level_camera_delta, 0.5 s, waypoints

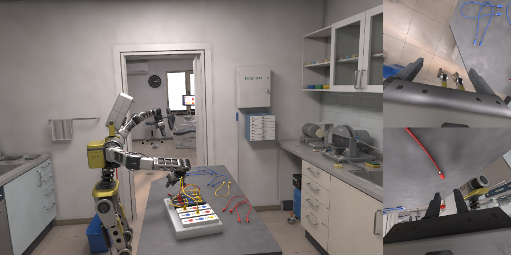R -156 601 1624, -49 73 49, -74 -5 -67, 32. L -238 392 2186, 24 97 4, 26 -2 -97, 110. Base. Camera 679, -1 15 99, 100 4 0

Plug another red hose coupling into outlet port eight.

R499563507506494498500 L500500500 B500500500
